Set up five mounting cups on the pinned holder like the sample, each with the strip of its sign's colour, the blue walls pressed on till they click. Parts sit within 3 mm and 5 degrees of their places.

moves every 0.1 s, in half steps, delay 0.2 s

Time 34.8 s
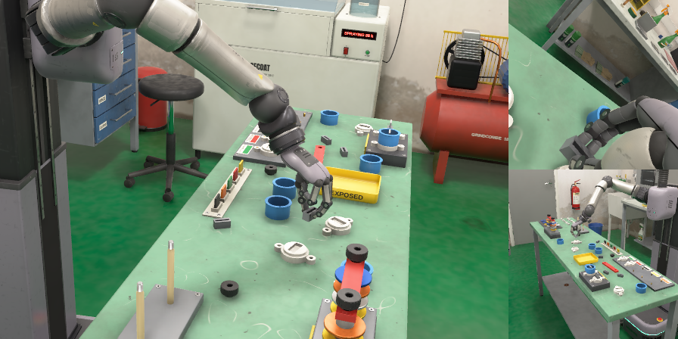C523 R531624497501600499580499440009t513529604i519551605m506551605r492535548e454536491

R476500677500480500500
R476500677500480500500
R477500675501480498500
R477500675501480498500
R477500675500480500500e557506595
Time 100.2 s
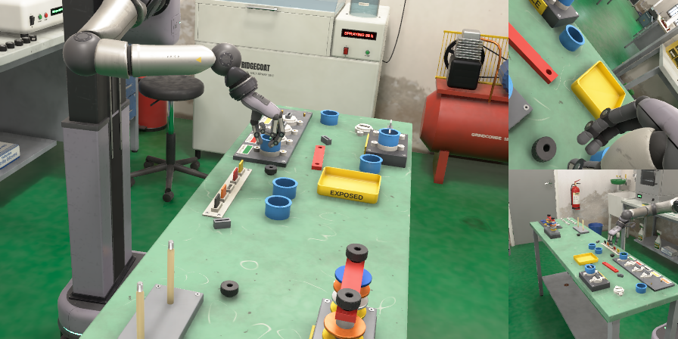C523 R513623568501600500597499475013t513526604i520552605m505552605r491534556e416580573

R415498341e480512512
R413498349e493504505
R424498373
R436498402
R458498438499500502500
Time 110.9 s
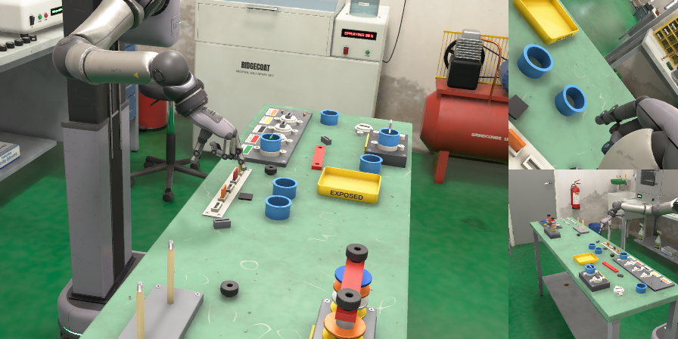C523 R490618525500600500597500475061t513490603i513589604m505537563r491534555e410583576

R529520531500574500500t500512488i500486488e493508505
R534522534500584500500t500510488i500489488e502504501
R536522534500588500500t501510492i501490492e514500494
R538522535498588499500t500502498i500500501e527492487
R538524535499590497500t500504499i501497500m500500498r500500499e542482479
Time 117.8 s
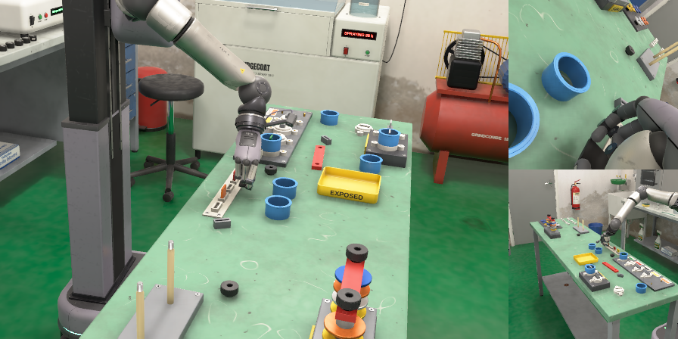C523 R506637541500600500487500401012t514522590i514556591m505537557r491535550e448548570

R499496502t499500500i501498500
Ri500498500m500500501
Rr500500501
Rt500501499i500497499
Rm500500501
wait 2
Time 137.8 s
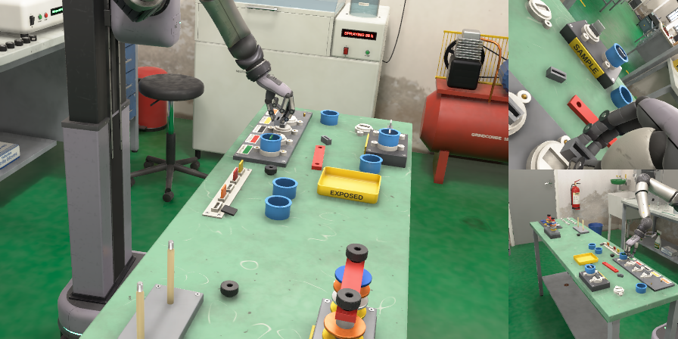C523 R524624617502600499597498475009t512528604i520549605m505550605r491536547e465528583

R501520503499502502500
R501538503499504502500
R501544503
R502538501
R502528501500502500500
R499522502
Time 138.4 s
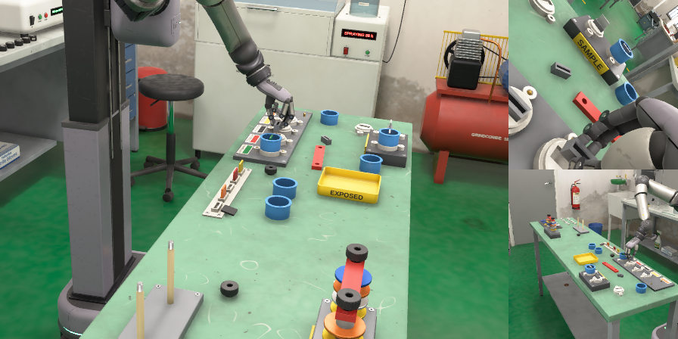C523 R524628617501600499596498474009t512528604i520549605m505550605r491536547e467531583

hold
hold
hold
hold
hold
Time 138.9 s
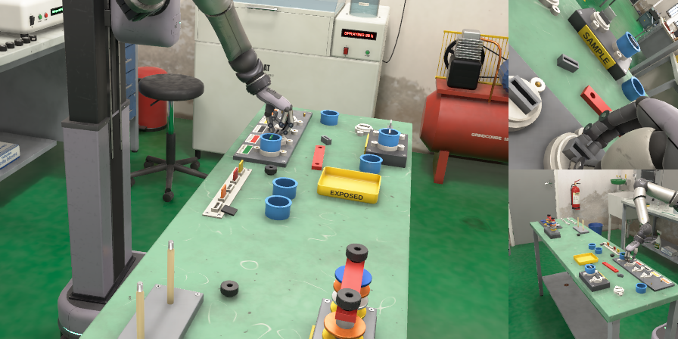C523 R524633617501600499596499473009t512528604i520549605m505550605r491536547e470534582

Rt501509498i500495499m500496499
Rt500501500i500499500m500499500
Rt500499500i500502500m500501500
Rt500497500i499503500m500503500
Rt500497499i499504499m500504499
Rt500497500
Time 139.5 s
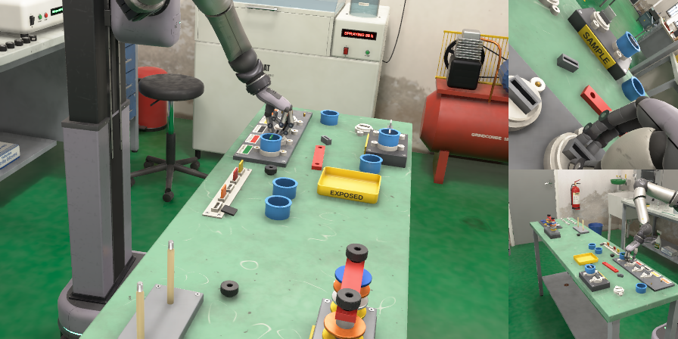C523 R524633617501600499596498473012t512526605i520551606m505551606r491536547e470534582

Ri500504500r500499502
Rm500502500r500499504
R501488503r500498507
R504470505i501500500r500499505
R528462516500502500500t500492500i501508500m500508501r500500504
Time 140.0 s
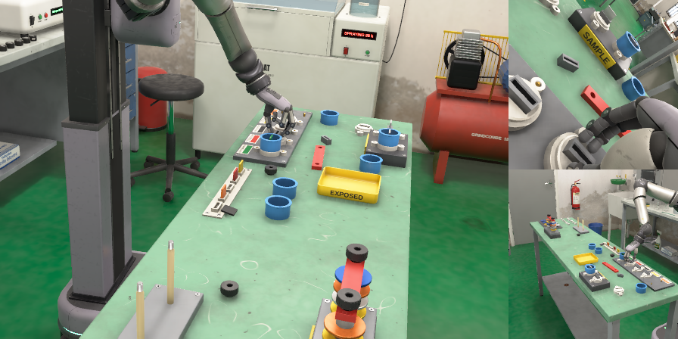C523 R524633617501600499596498473020t512523605i519556605m505555605r492535549e470534582

R566466538500506500500t500484500i500516500m500516501r500500502e549470553
R604478560500510500500t500481500i500519500m500519500r500500502e586480583
R632490580499512502500
R647496590500514500500
R652498594502514501500
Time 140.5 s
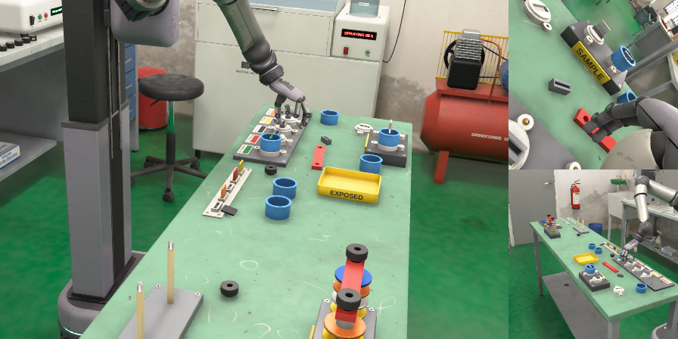C523 R534628622501600499595499469051t512508605i520572606m505572606r492534555e475530589

R652498594503514499500
R652496594503514499500
R649496595501514498500
R645496591500514500500
R625498580500512500500
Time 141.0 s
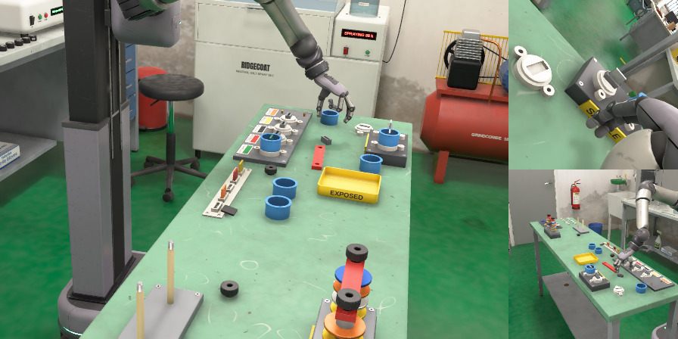C523 R564627640500600499592500460060t512503605i520576606m505576605r492534555e494534612

R598498562501510498500
R566498543501506498500
R536498521
hold
hold
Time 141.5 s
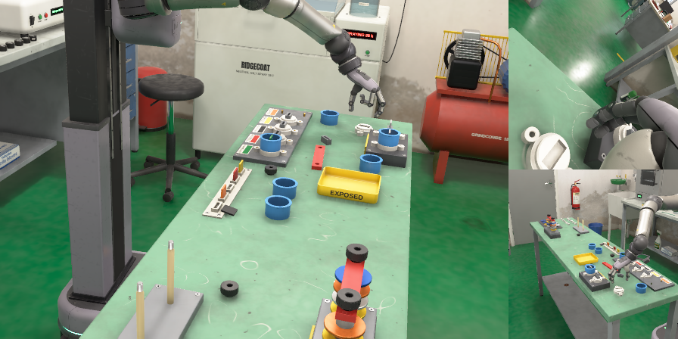C523 R586627653500600500589500454060t512503605i520576606m505576605r492534555e503550632

hold
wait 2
R497498501
R497502501
R497528501500502500500
R495556502500504500500e504546509
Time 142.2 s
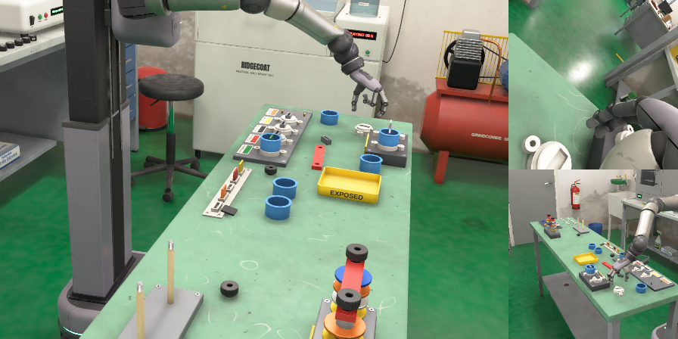C523 R587627654500600500589500454060t512503605i520576606m505576605r492534555e503553634

R496568503
R496562503500504500500t501503500i500497500m500496500
R497544501t501509500i500496500m500495500
R497528501t500504500i500496500m500495500
R497514501t500504500i500496500m500495500
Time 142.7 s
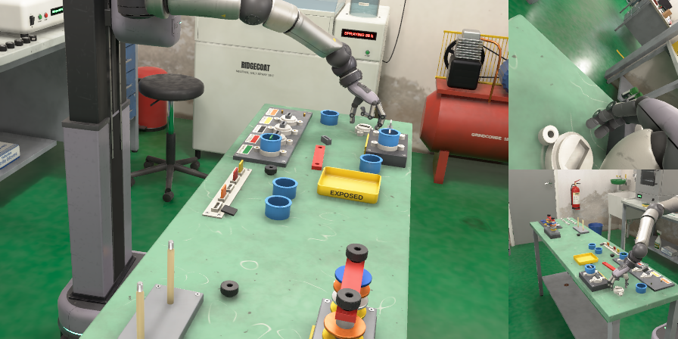C523 R587637654500600500588500452058t512504605i520574606m505574605r492534555e504560636

Rt500503500i500496500m500495500
Ri500496500
Rt500500499i500500499m500499500
Rt500506500i500498500m500497500r500500499
Rt500513499i499495500m500494499r500500497
R499494502t501517498i499493500m500492498
R496478503500498500500
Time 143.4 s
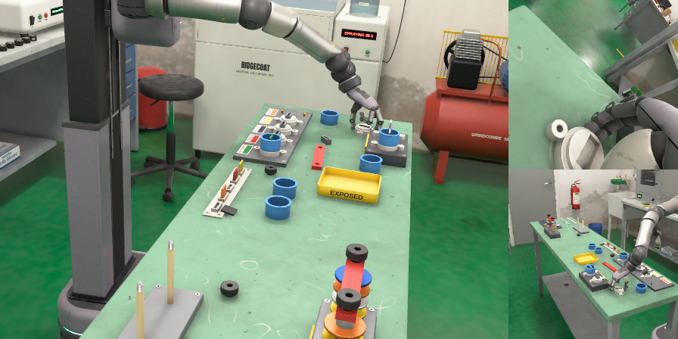C523 R587640654500600500587500451047t513509604i520569605m505568605r492534555e503563637

R491456504500492500500t501518497i500490499m500489498r500500498
R474438511500472500500r500500498
R451432520500448500500r500500498
R432444528500428500500i499491499r500500498e479402419
R418460532500416500500
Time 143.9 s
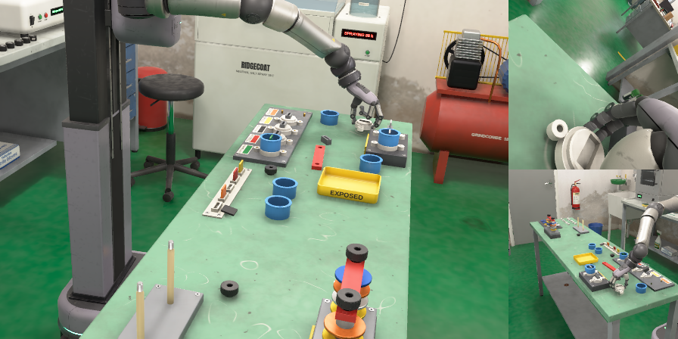C523 R586636654500600500590500455043t513512605i520567606m505568605r492534551e504557635

R412478535502410501500r500501498
R410488539502408501500
R410494539502406501500
R410496539500408500500
R414498536500412500500r500501499e482474470
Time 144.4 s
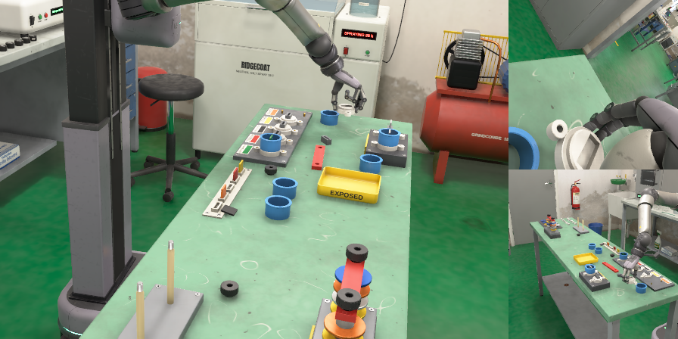C523 R571628660500600500600500508043t513511605i520567606m505567605r492535549e499541620

R420498533500416500500e483494460
R422500534500416500500e482532434
R421500536500414500500e478570412
R419498535500412500500
R420496533500412500500
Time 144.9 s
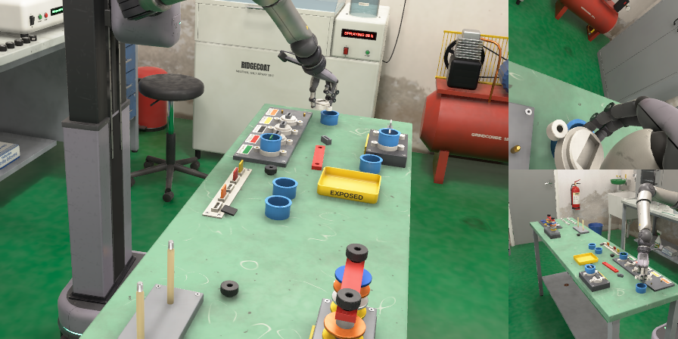C523 R555628667500600500578500563043t513511605i520567606m505567605r492536547e495537612

R429496529503422499500
R445498523503438499500
R462500516501458498500
R479502510500476500500
hold
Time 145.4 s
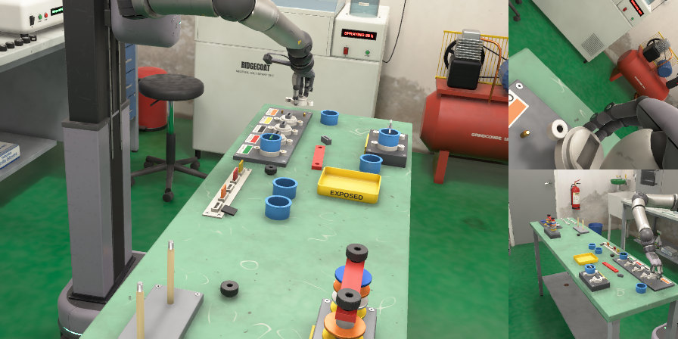C523 R541628673500600500535500594043t513511605i520567606m505567605r492536547e492552599

R496500503
hold
hold
R499520502498502499500
R500538500498504499500
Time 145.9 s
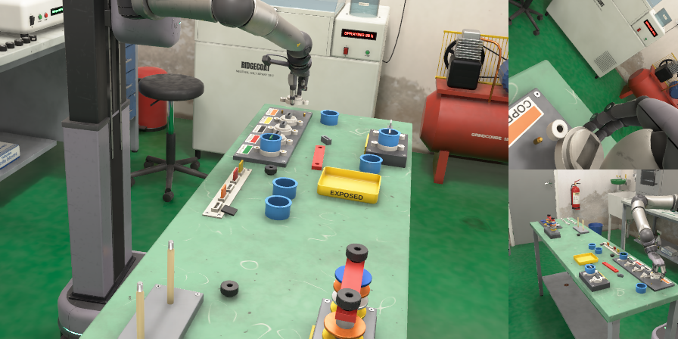C523 R538628674500600500525500597043t513511605i520567606m505567605r492536547e491555598

R500546500
R499538502
R499530502
R499524502498500499500
R499516502
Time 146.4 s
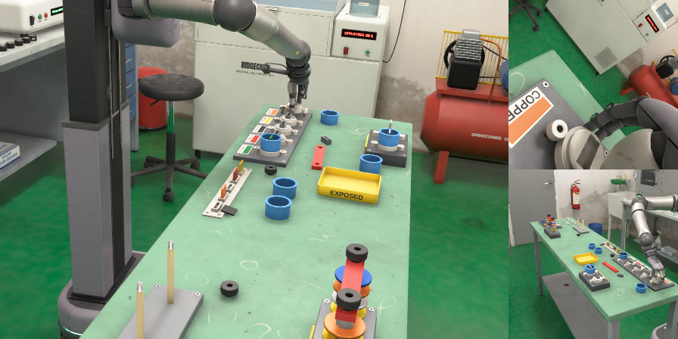C523 R538635674500600500526500596043t513511605i520567606m505567605r492536547e492557600

hold
R499502502
hold
hold
hold
hold
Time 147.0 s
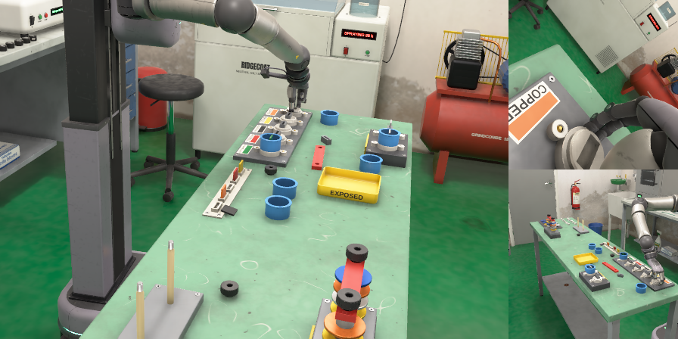C523 R538637674500600499526501596043t513511605i520567606m505567605r492536547e493558601

R499502502
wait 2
Rt500513498i499493499m500492498
Rt500505500i500498500m500497500
Rt500499500i500501500m500501500
Rt500498500i500503500m500503500
Rt500497500i500504500m500504500
Rt500496500i500504500m500504500
Rt500495500i500506500m500506500r500499503
Rt500497500m500506500r500498505
Ri499504500m500505500r500498506
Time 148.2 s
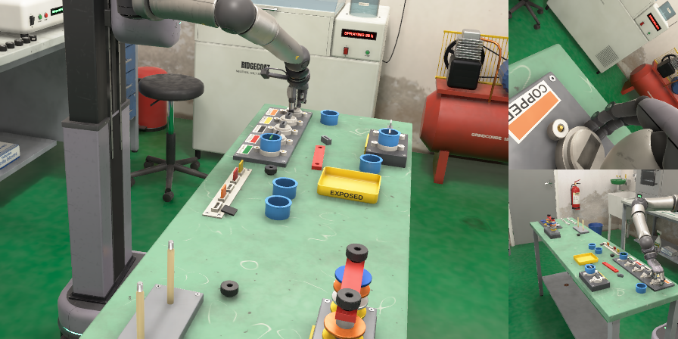C523 R538638674500600499527501596050t513507605i520571605m505570605r492536547e493558601

Ri500501500m500504500r500499505
R499496502i500499500
R498480504r500500502
R501462498500502500500t500504500i500497500m500497501e492480489
R510444476500514500500t500511500i500489500m500488500e482468475
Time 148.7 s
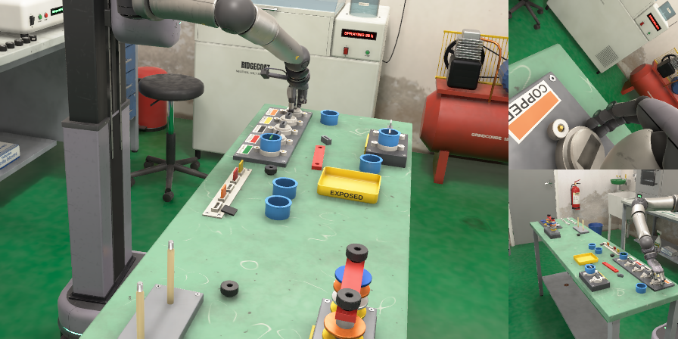C523 R538638674500600499526501596059t513504605i520575605m505576605r492534554e493558601

R521436446500530500500t500511500i500489500
R537448407500550500500t500511500i500489500m500488500
R549466379500564500500t500509500i500495500m500489500
R556484360500574500500t500503500i500494500m500495500
R560492353503578499500t500503500i500495500m500495500e460464464
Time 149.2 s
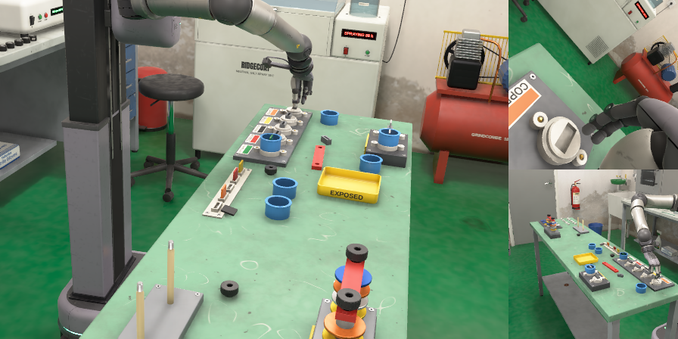C523 R541628667500600499539501592037t513515605i520564606m505565605r492534555e489552596

R560496358501576498500t500501499i500497499m500498499e467472472
R555496367501572498500t500508498i499496499m500495499r500500499e477474484
R544498392500558500500t500502500i500498500m500499500r500500501
R533498418500544500500t500507498i499496499m500497499r500500499
R520498452500528500500t500498501i500501501m500501501r500500501
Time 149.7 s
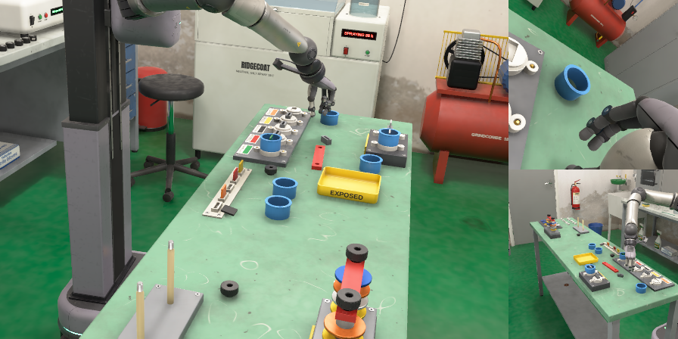C523 R553627639500600500578500562024t513521604i520557605m505557605r492534555e482545589

R510498476
hold
Rm500501500
R499498502498500499500
R499498502
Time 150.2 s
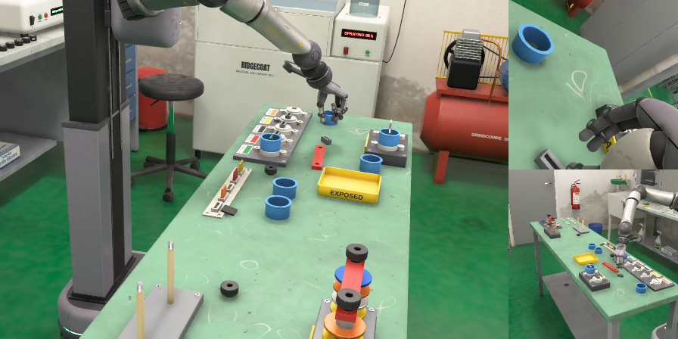C523 R557627628500600501589500545022t513522604i520557606m505557606r492534556e481543589

hold
R499504502
R496530503500506500500
R496558503500512500500e528502528
R496568503500512500500
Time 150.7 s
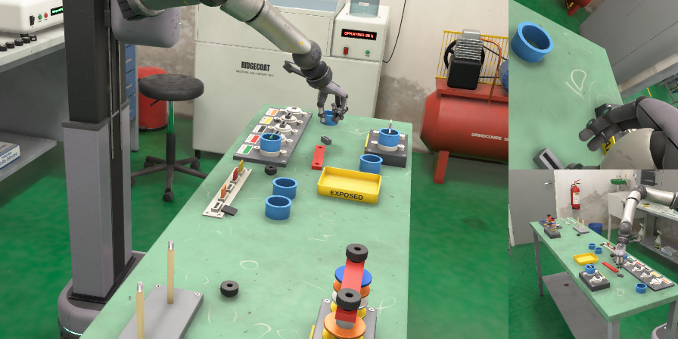C523 R557627628500600500589500545023t513522605i520557606m505557605r492534556e481542589

R496562503t500505500i500494500m500496500
R496544503i500493500m500495500
R497528501t500505500i500493499m500495500
R499514502t500505500i500493499m500495500
R499506502t500505500i500494500m500495500
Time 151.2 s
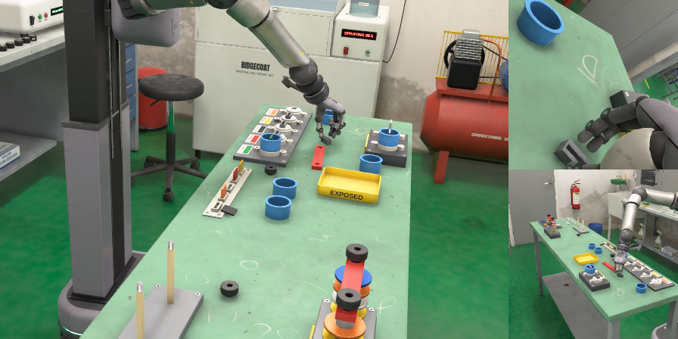C523 R557638628500600500592500540017t513525605i520553606m505555605r492534556e486544593

Rt500500499i500499500m500495500
Rt500505498i500498499m500499499
Rt501512496i499495497m500496497r500500498
Rt502519494i498492497m500495497
R499496502i498492497m499493497r500500497
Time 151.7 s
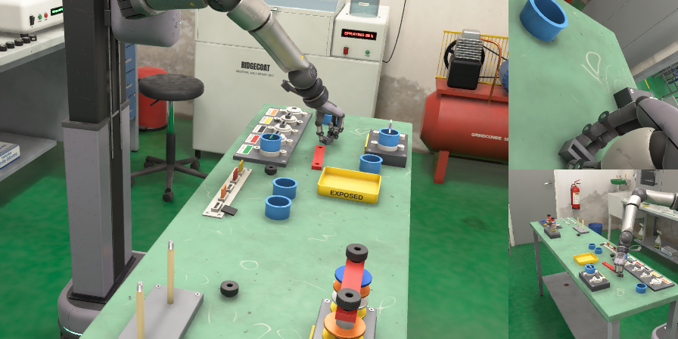C523 R557639628500600500592500540011t512526605i520549606m505550606r492534556e487546594

R498480504
R496458507500502500500i499491496r500500498
R488432528500510500500r500500498e480464490
R477418553500522500500r500500498e474464484
R462426591500536500500e485484490
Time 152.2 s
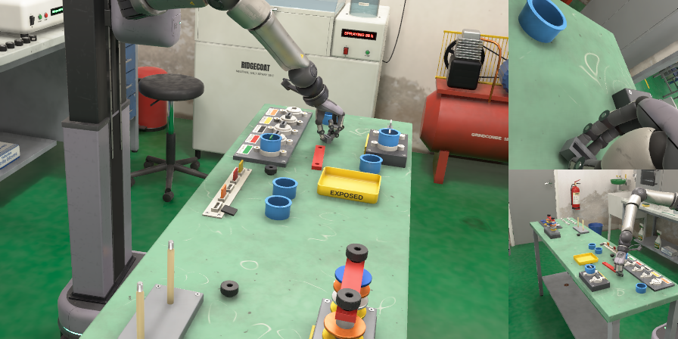C523 R557637628500600500592500540009t513528604i520549605m505550605r492534553e486544593

R451444621499550497500i498491497r500500498
R444466642500558496500
R443480650500564496500
R443490649500562496500r500501498
R444494638500558496500
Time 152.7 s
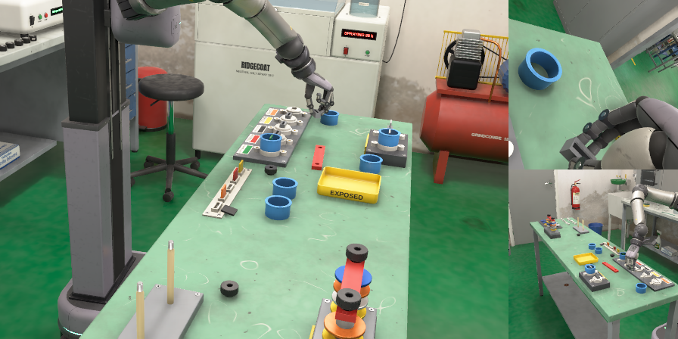C523 R549626645499600500599501517009t513528604i520549605m505550605r492534550e485541593

R452498615500548496500
R462498586499538497500
R475498552r500501499
R486498527500512500500
hold
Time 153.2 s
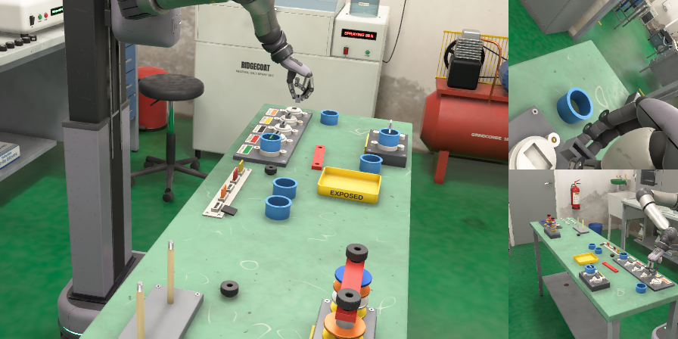C523 R540624670502600499598498480009t513528604i520549605m505550605r492535548e497543612

R498500504
hold
hold
R501520503500504500500
R501538503500508500500e510530512
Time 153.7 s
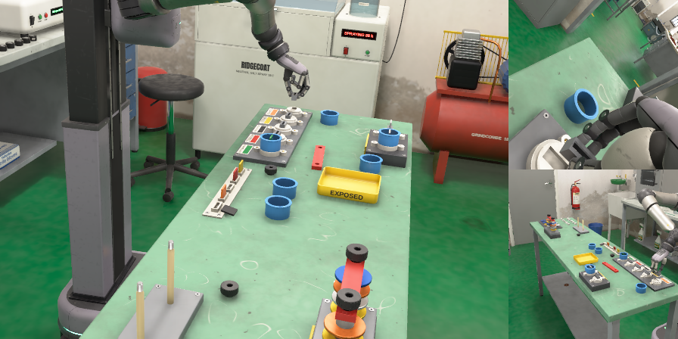C523 R538624674502600499597498475009t513528604i520549605m505550605r492536547e498544615

R501544503499510502500e511534510
R501538503
R499528502
R497522501500500500500
R498514499
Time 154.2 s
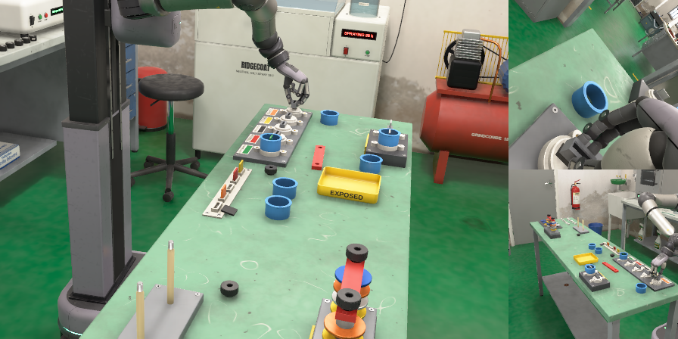C523 R539631674501600499596499471009t513528604i520549605m505550605r492536547e500548617

hold
hold
hold
R499468502
R499440502
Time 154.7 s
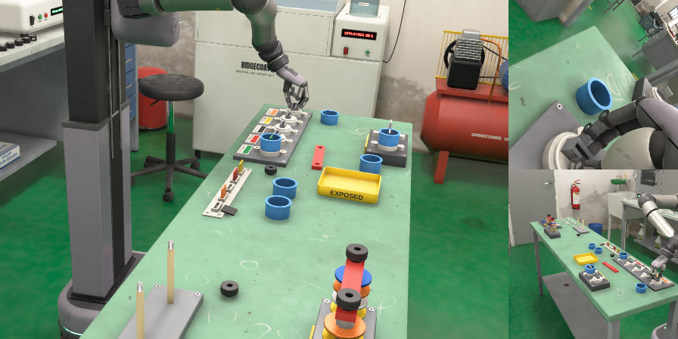C523 R539633674501600499596499471009t512528604i520549605m505550605r492536547e500550618

R499438502
R497458501
hold
hold
hold
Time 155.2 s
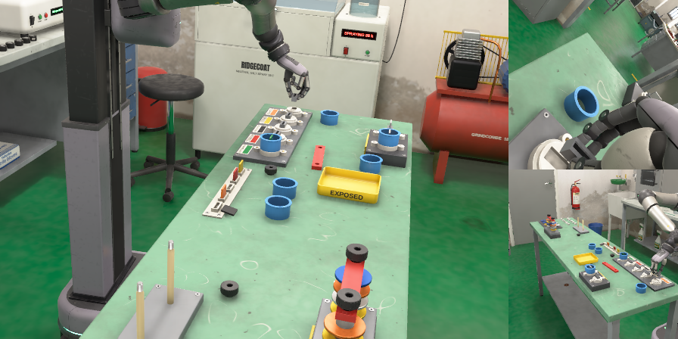C523 R538625674501600499596499471009t512528604i520549605m505550605r492536547e499545616

hold
R499518502499502502500
R501536503496504503500
R501544503
R501538503
R499528502
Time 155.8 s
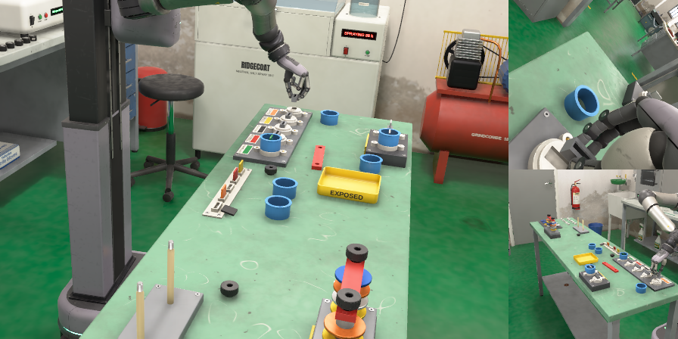C523 R539627674500600499596499470009t512528604i520549605m505550605r492536547e499545617

R497522501e504520502
R497514501
hold
hold
hold
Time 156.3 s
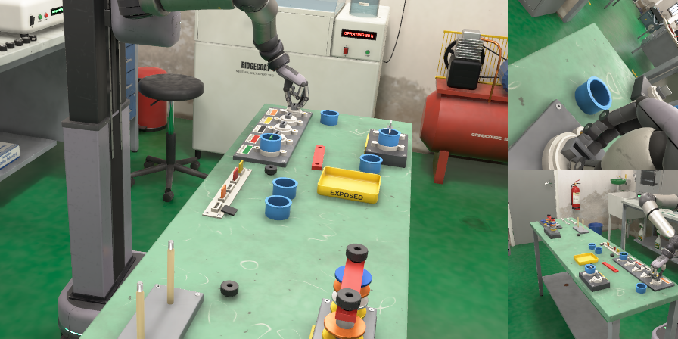C523 R539633674500600498595500470009t512528604i520549605m505550605r492536547e500549619

Rt502512496i498493497m500494497
Rt501504499i499497499m500498499
Rt500499500i500501500m500501500
Rt500498500i501502500m500502500
R499500502t500497500i500503500m500504500
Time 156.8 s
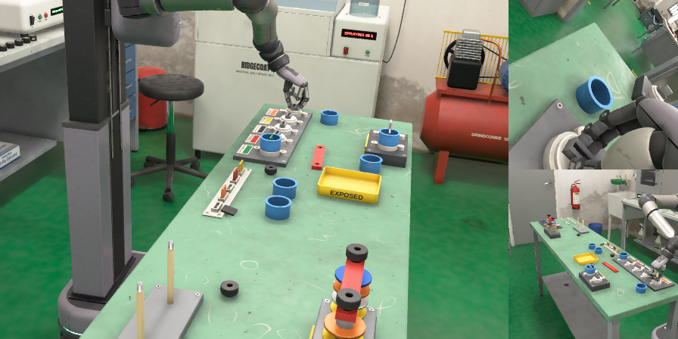C523 R539633674500600498595500470010t512528604i519550605m505551605r492536547e501550619

Rt500496500i500504500m500504500
hold
Rt500496500
R499496502i500502500
R500478500
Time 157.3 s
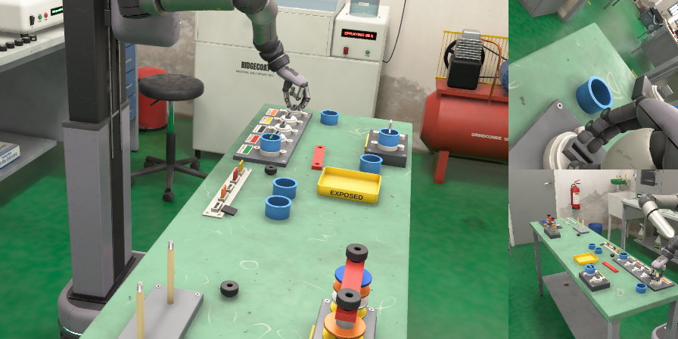C523 R539633674500600498595500470018t512524604i520554605m505555605r492536547e501550619

R497456492t501503500i500499500m501497500r500498508
R494442454t501507499i500497499m501497499
R488442410500498500500t500503500i500498500m501497500e455454409
R481456366t500504499i500498499m500498499e432464375
R475474339t501508497i499496499m499495498r500501499
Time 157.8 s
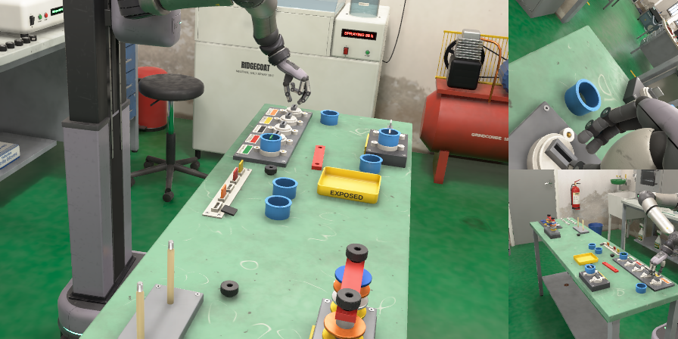C523 R538627671500600498595499470015t513526604i520553605m505553605r492533554e499546617

R468488326t500501500i500500501m500499500r500500501
R466494322500498500500t501505499i500498500m500497499r500500499
R461496322t501509498i500496499m500496499r500500498
R459498323502498501500t500496501i500501500m500502501r500500501
R453500325e332532398
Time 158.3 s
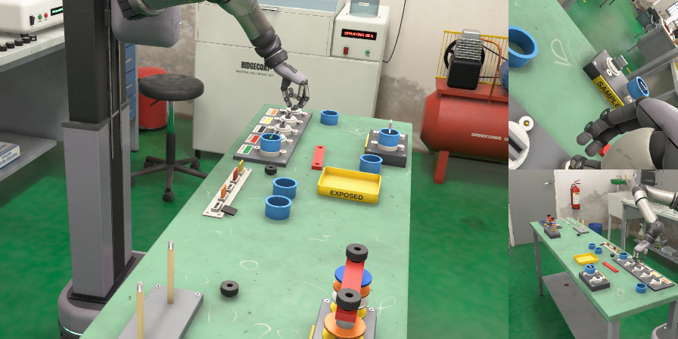C523 R534623638500600498596499471007t513531603i520551605m505550604r492534555e483541591

R450500326502498501500e321550414
R446500326500498500500e310572431
R442498328e305600455
R439500331500498500500
R435502334
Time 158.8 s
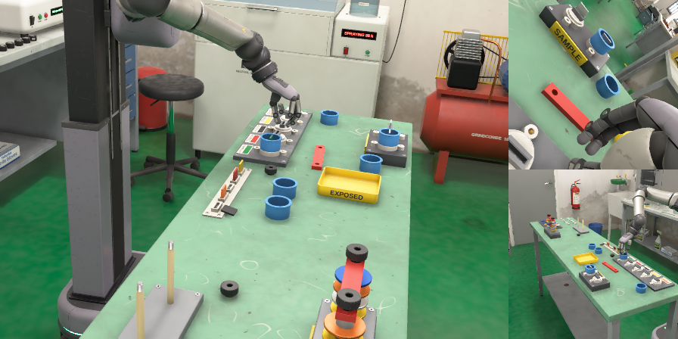C523 R525622603500600499596500472013t513526604i520552605m505552605r492534556e450546571

R430504335500496500500
R424504337
R418502336500496500500
R413502338
R412500344
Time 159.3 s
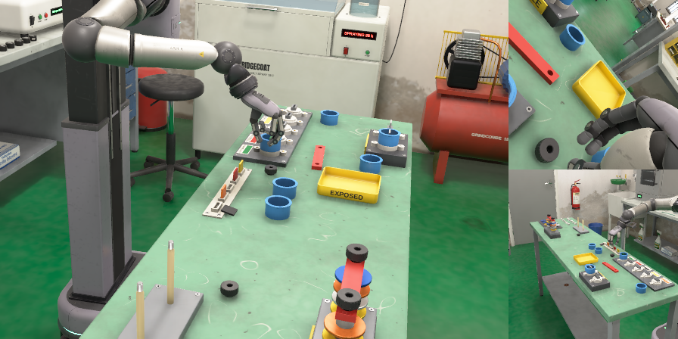C523 R512622570500600500596500474014t513526604i520552605m505552605r492534556e417572571

R412500356500498500500
R426498383
R442498412
R464498448
R482498473
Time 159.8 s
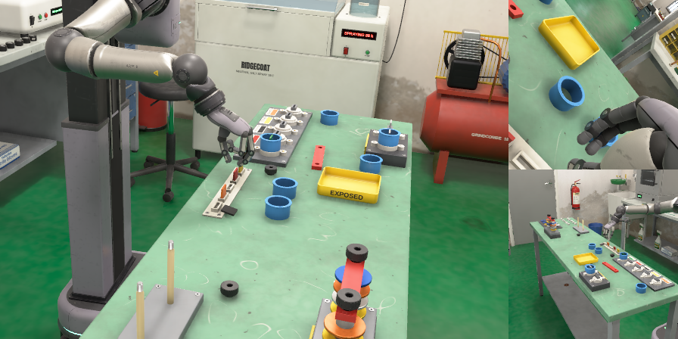C523 R496623541500600501597500475014t513526604i520552605m505552605r492534556e406579576

hold
hold
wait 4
R503498504
Re504506500
R504498502
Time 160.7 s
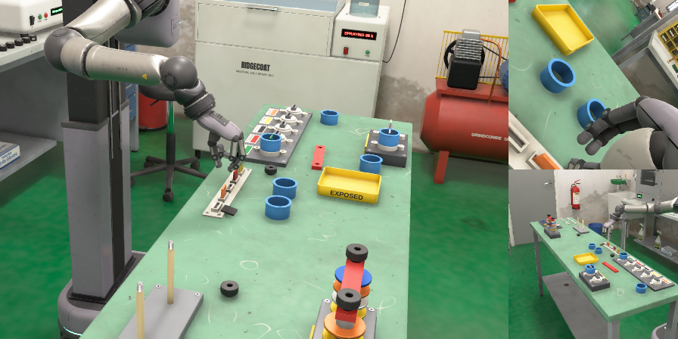C523 R493623536500600500597500475014t513526604i520552605m505552605r492534556e405579577

hold
hold
hold
R497530505
R496558507
R496572507
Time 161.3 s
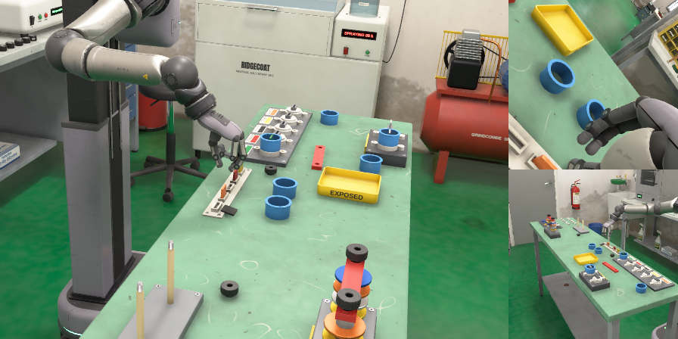C523 R493622536500600500597500475014t513526604i520552605m505552605r492534556e406580577

R498564504t500503500i500497500m500496500
R499546502i500496500m500495500e503512504
R501528503t500503500i500496500m500495500
Rt500503501i500495500m500495500
Rt499503501i500495500m500495500
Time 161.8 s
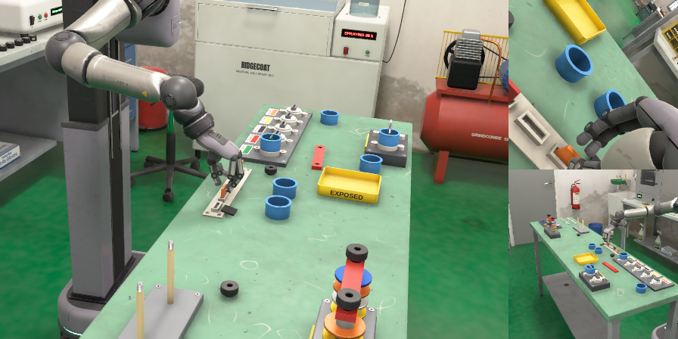C523 R493634536500600500597500475010t513528604i520551605m505550605r492534556e406581577

Rt499503500i500495500m500495500
Rt500506500i500495500
R499500502t500505498i500499499m500498498
Rt501512496i499496498m499495497r500500498
R499498502t502517492i498494496m499492495
